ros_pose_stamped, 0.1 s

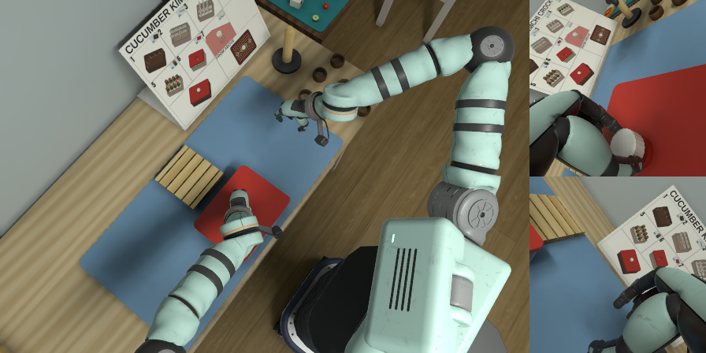R 515 -242 161, 0 0 -100, 98 18 0, 28, tips 13 11 104, 13 67 105, 6 37 62. L 483 0 114, 0 2 -100, -74 67 1, 16, tips 14 -19 105, 13 -60 106, 5 -36 58. Base. Camera 300 166 1105, 18 -26 -95, -80 -60 1
right_pose: {position: {x: 0.5148, y: -0.2416, z: 0.1609}, orientation: {x: 0.641, y: 0.767, z: 0.002, w: 0.002}}
right_gripper: {position: 0.0283}
right_thumb: {thumb_x: 0.0132, thumb_y: 0.0110, thumb_z: 0.1039}
right_index: {index_x: 0.0126, index_y: 0.0669, index_z: 0.1050}
right_middle: {middle_x: 0.0057, middle_y: 0.0369, middle_z: 0.0618}
left_pose: {position: {x: 0.4826, y: 0.0002, z: 0.1141}, orientation: {x: -0.407, y: 0.913, z: 0.007, w: 0.003}}
left_gripper: {position: 0.0165}
left_thumb: {thumb_x: 0.0137, thumb_y: -0.0189, thumb_z: 0.1045}
left_index: {index_x: 0.0128, index_y: -0.0597, index_z: 0.1056}
left_middle: {middle_x: 0.0053, middle_y: -0.0362, middle_z: 0.0580}
base: {forward: 0.0000, left: 0.0000, turn_left: 0.000}

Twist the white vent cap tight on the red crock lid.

right_pose: {position: {x: 0.5149, y: -0.2420, z: 0.1609}, orientation: {x: 0.641, y: 0.767, z: 0.002, w: 0.002}}
right_gripper: {position: 0.0281}
right_thumb: {thumb_x: 0.0132, thumb_y: 0.0103, thumb_z: 0.1039}
right_index: {index_x: 0.0126, index_y: 0.0667, index_z: 0.1050}
right_middle: {middle_x: 0.0057, middle_y: 0.0371, middle_z: 0.0612}
left_pose: {position: {x: 0.4827, y: 0.0009, z: 0.1138}, orientation: {x: -0.230, y: 0.973, z: 0.002, w: 0.001}}
left_gripper: {position: 0.0014}
left_thumb: {thumb_x: 0.0134, thumb_y: -0.0320, thumb_z: 0.1017}
left_index: {index_x: 0.0139, index_y: -0.0452, index_z: 0.1025}
left_middle: {middle_x: 0.0053, middle_y: -0.0362, middle_z: 0.0550}
base: {forward: 0.0000, left: 0.0002, turn_left: 0.000}
